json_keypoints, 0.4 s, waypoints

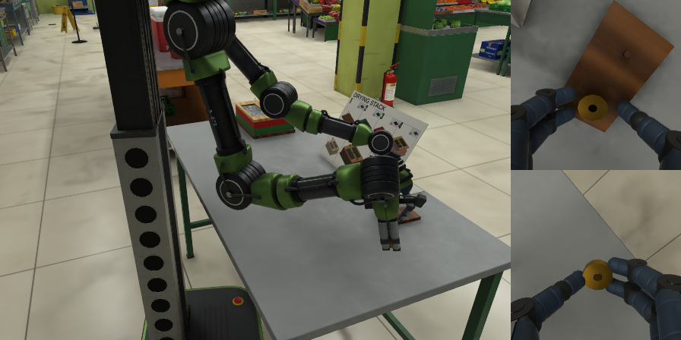R 504 -413 150, 26 0 -97, -33 -94 -9, 19, tips 0 -18 143, 12 20 146, -12 16 145. L 643 -128 29, 0 0 -100, 65 -76 0, 42, tips 0 30 145, 12 -29 146, -12 -29 146. Base. Camera 110 -1150 746, 9 88 -46, 99 -10 -1
{"right": {"points": [472.5, -413.0, 266.0, 510.1, -394.5, 151.8, 497.1, -431.3, 148.3], "thumb": [0.0, -18.0, 143.4], "index": [11.5, 20.4, 145.7], "middle": [-11.5, 16.1, 144.9]}, "left": {"points": [643.3, -128.2, 148.6, 663.5, -151.8, 28.6, 623.4, -104.4, 28.5], "thumb": [0.0, 30.2, 145.3], "index": [11.5, -28.9, 146.3], "middle": [-11.5, -29.1, 146.4]}, "base": [0.0, 0.0, 0.000]}

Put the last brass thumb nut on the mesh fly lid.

{"right": {"points": [473.6, -413.1, 266.5, 507.4, -401.2, 151.3, 499.5, -424.5, 149.2], "thumb": [0.0, -8.7, 139.8], "index": [11.5, 7.8, 141.7], "middle": [-11.5, 9.7, 142.4]}, "left": {"points": [642.7, -127.9, 146.7, 658.4, -146.2, 26.8, 627.4, -109.6, 26.7], "thumb": [0.0, 20.1, 143.3], "index": [11.5, -20.9, 144.9], "middle": [-11.5, -21.1, 144.9]}}
